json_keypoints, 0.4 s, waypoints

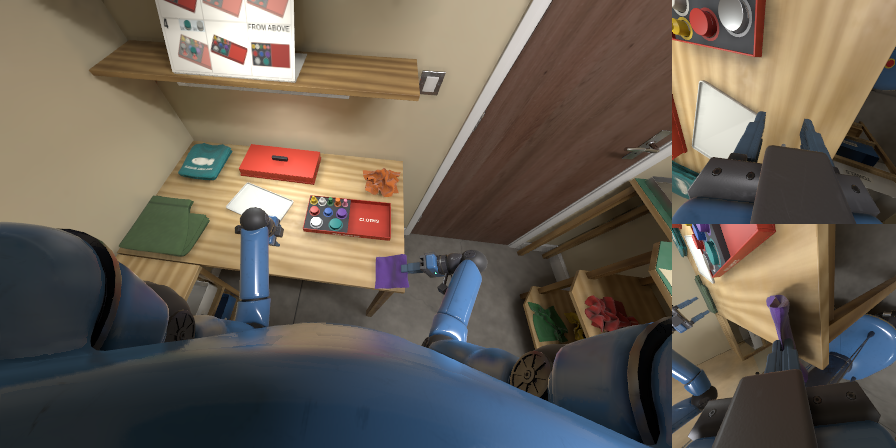R 406 -208 60, 0 78 -63, 0 -63 -78, 4. L 454 287 101, 26 0 -97, -97 0 -26, 51. Base. Camera 96 9 866, 50 7 -86, 14 -99 0
{"right": {"points": [405.8, -301.4, 135.7, 405.9, -200.9, 69.2, 405.9, -215.7, 51.0]}, "left": {"points": [422.4, 286.3, 217.1, 419.5, 286.6, 92.0, 488.0, 286.7, 110.5]}, "base": [0.0, 0.0, 0.000]}

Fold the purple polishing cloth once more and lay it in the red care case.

{"right": {"points": [415.2, -251.1, 199.9, 414.6, -166.5, 114.2, 414.7, -182.0, 101.3]}, "left": {"points": [422.7, 286.2, 217.1, 419.7, 286.5, 92.0, 488.2, 286.6, 110.4]}, "base": [0.2, 0.1, 0.000]}
